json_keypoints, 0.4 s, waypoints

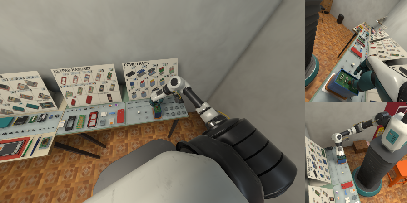R 388 -241 911, 4 10 -99, 34 93 10, 5, tips 15 33 124, 15 62 126, 7 44 75, -10 40 66, -21 39 59. Base. Head -29 54. Camera 57 -40 1507, 50 -28 -82, -48 -88 0
{"arm": {"points": [382.6, -252.5, 1030.8, 383.4, -252.6, 910.2, 391.9, -229.3, 912.8], "thumb": [15.2, 32.7, 124.3], "index": [15.5, 61.6, 125.9], "middle": [6.7, 43.6, 74.5], "ring": [-9.6, 40.3, 65.6], "little": [-21.1, 39.2, 59.3]}, "base": [0.0, 0.0, 0.000], "head": [-0.500, 0.950]}

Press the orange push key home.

{"arm": {"points": [382.5, -251.2, 1025.3, 382.4, -252.3, 904.7, 390.6, -229.1, 907.0], "thumb": [15.7, 32.1, 124.7], "index": [14.9, 60.9, 125.8], "middle": [6.6, 43.6, 74.6], "ring": [-9.7, 41.5, 64.6], "little": [-20.9, 39.1, 59.3]}, "base": [0.0, -0.4, 0.001], "head": [-0.498, 0.951]}
